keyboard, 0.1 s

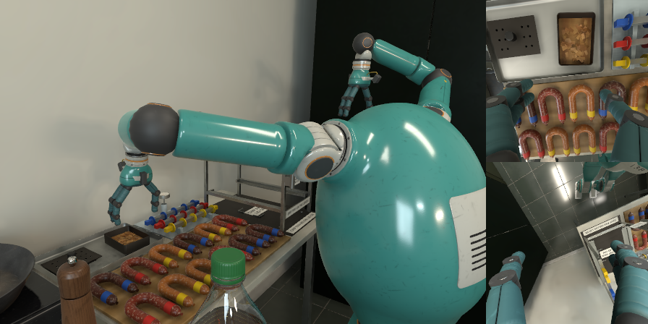R 417 101 1243, 0 100 0, -83 0 -55, 126, tips 0 -75 146, 12 74 147, -12 74 147. L -295 363 891, -10 99 9, 69 1 72, 102, tips 0 60 146, 12 -59 146, -12 -59 146. Base. Camera 504, 0 23 97, 100 -1 0

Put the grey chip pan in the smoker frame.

L> a12 f5 w17 q1 j1
